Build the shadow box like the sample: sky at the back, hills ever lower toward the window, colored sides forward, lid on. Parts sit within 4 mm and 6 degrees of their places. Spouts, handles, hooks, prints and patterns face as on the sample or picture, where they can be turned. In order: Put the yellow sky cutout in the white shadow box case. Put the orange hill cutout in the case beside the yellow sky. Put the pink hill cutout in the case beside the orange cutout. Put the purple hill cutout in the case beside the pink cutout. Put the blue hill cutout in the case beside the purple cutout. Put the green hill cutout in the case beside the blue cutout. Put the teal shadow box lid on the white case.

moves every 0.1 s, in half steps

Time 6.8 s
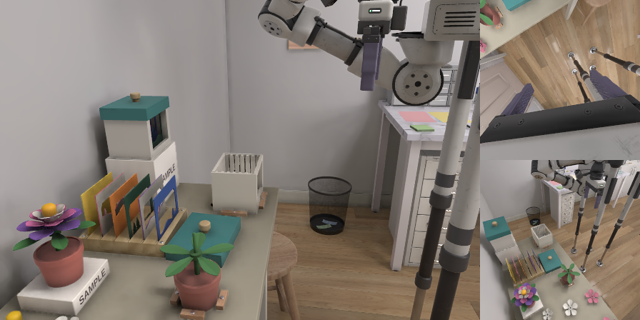C521 R556526410499600500540500592110e527496490

hold
B500502501
B500507502
B501514504
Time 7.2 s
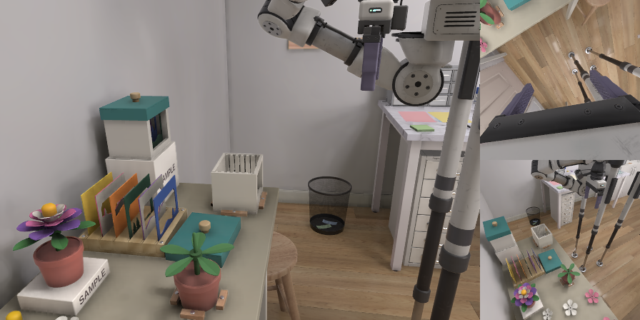C521 R556525409499600500540500592110e527496489

B501522507
B501529509
B501534511
B502538512
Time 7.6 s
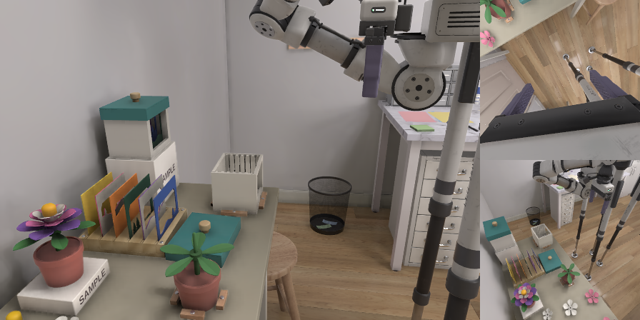C521 R552526397499600500538500593110e521496476

B502541513
B502543514
B502543514
B502542514
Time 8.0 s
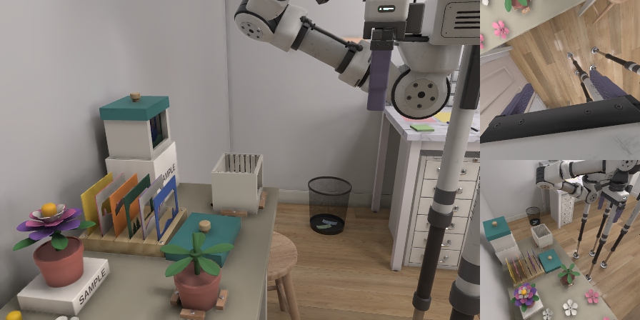C521 R546526375499600500534500594110e513496455

B502539512
B501535511
B501530509
B501524508
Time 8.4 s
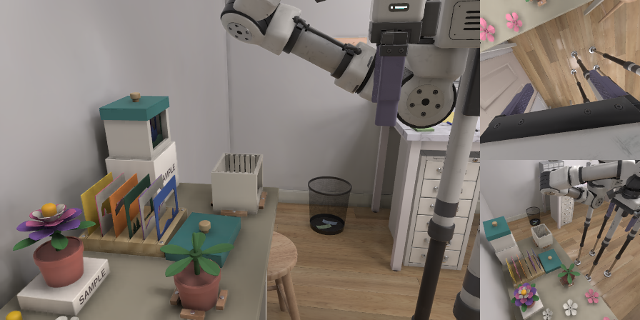C521 R542526359499600500531500595110e506496437

B501517506
B501510504
hold
hold
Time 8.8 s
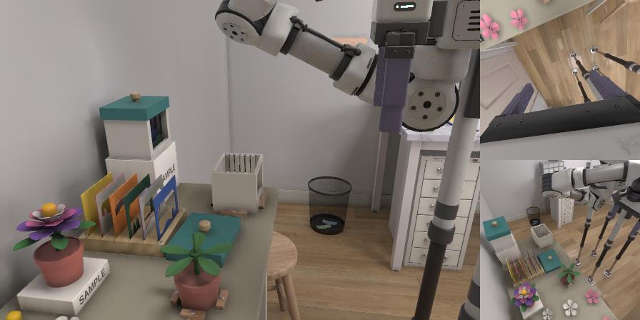C521 R541526354499600500530500595110e504496431

hold
hold
hold
R486500508500502500460
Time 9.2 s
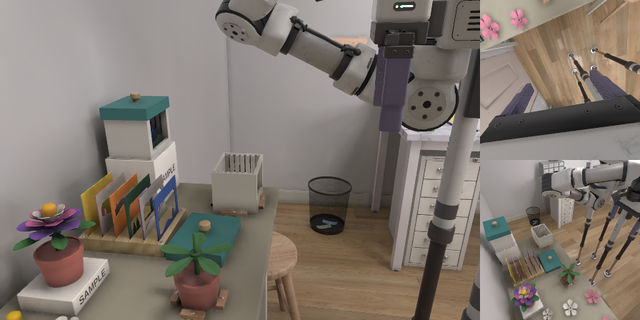C521 R541526355499600500530500595110e504496431

R470500519500506500460
R442500535500514500460
R417500549500520500460e507524574
R398500562500528500460e528506598
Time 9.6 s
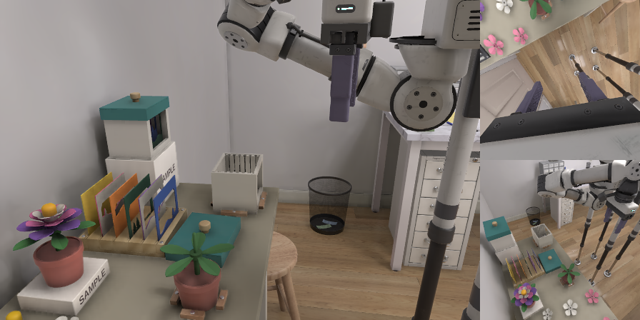C521 R528526363500600500540500592065e504499441

R389500569500536500460e537502599
R384500570499542502463
R384500570499546502500e539500575
R382500569500550500500e548482568
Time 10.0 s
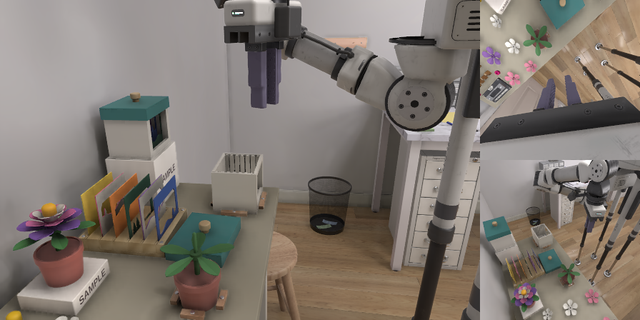C521 R505526377500600500565500576020e511501459

R384498570502552501500e540482550
R384500570501552503500e527496537
R381506571501550503500
R382520572499550502500
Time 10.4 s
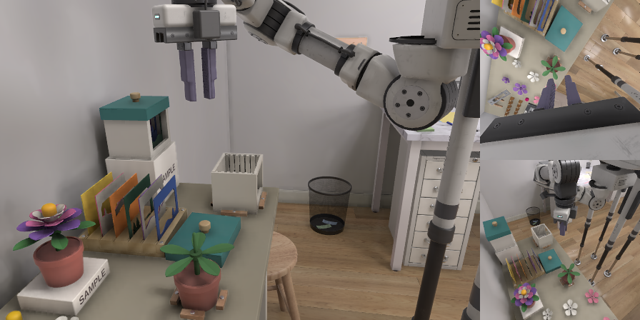C521 R482526392500600500588500548020e518499468

R384536570500550500500
R388558566500550500500
R393574562502548501500
R401590560501542503500
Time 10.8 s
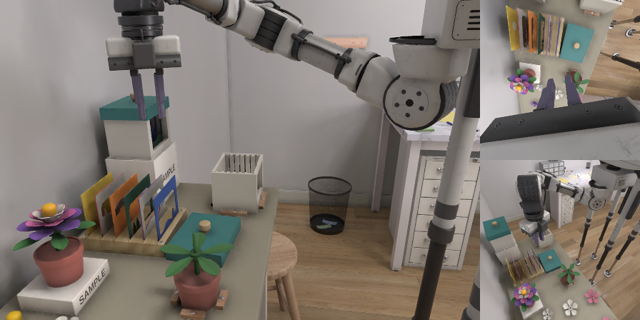C521 R460539405501600500599499516020e517504470

R405596557501538503500
R406600556501534503500
R405598553501530503500
R405590553499526502500
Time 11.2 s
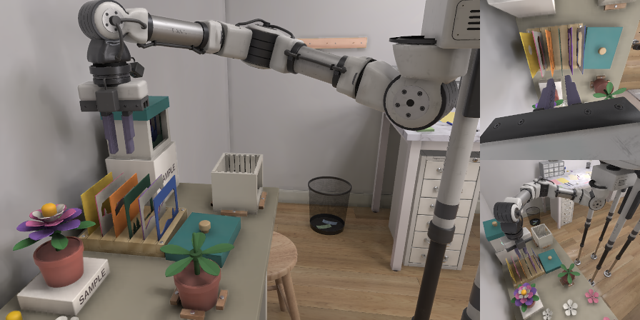C521 R442558417500600500600500493020e514513470

R411576552499522502500
R430556540502516501500
R453536523502510501500
R476516509501506503500
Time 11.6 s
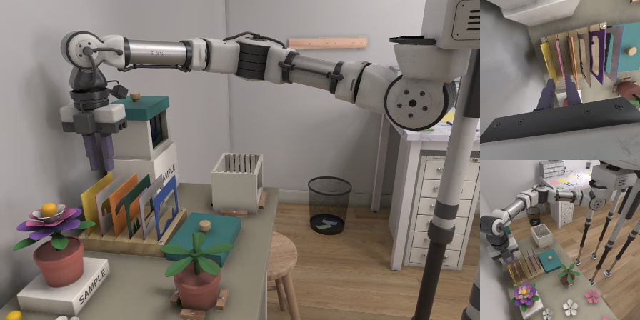C521 R429569425501600500598499482020e509520466

hold
hold
hold
hold
R492508502
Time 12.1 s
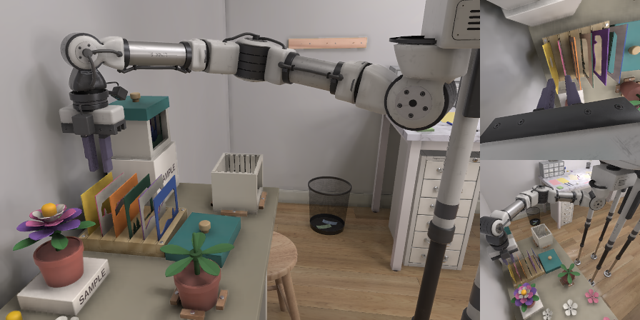C521 R429569425500600500598500481020e509520466

R486516508
R482526510501500498500
R482528510
R486530508
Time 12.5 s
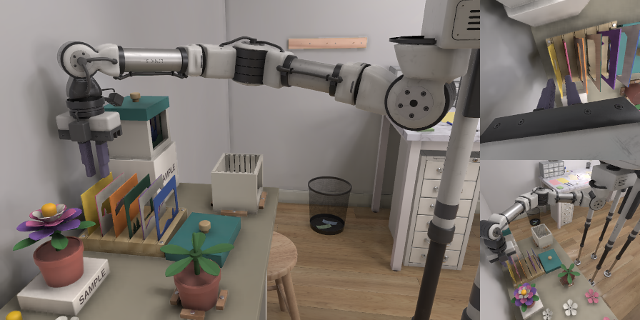C521 R426573426501600500598499482020e507522463

R491530507
R496528502
R500522500498500499480
R500514500
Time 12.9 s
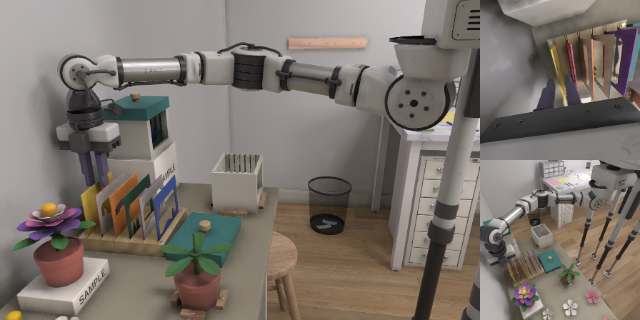C521 R425579427501600500598499481020e507525463

hold
R500502500
hold
hold
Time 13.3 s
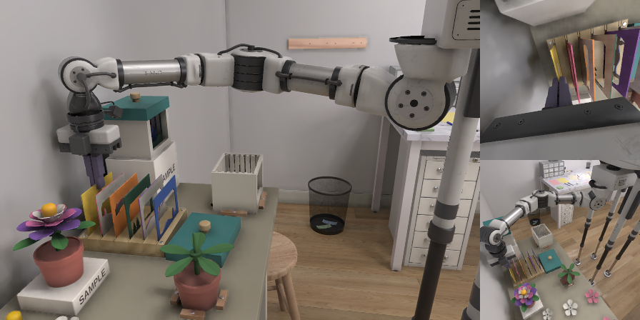C521 R425580427501600500598499481001e507526463

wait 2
R500486500
R500468500
R500434500
R500406500
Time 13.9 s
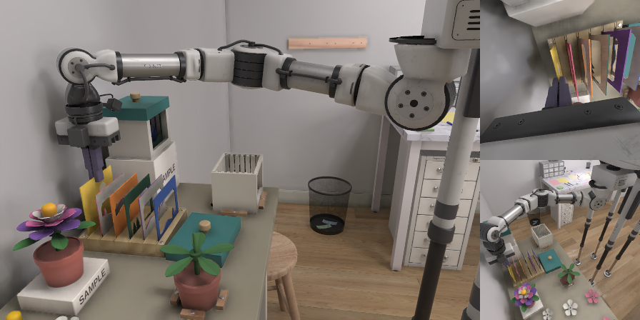C521 R425573427501600500598499481001e507523463

R507384500
R521382501
R547400503
R576426506
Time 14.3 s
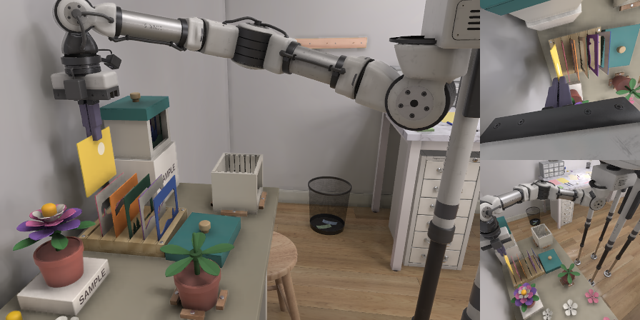C521 R429551427501600500598499482001e509511463

R603458515
R618482524
R627498534499502497500
R624502542e590508587
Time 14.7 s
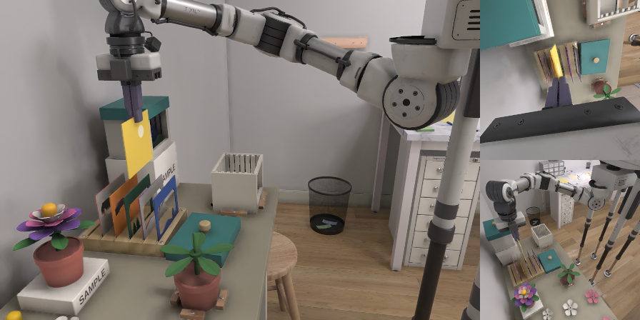C521 R451545432500600500598500481001e524507480

R620502553
R614504563
R607502574e618484564
R601504581e623482555
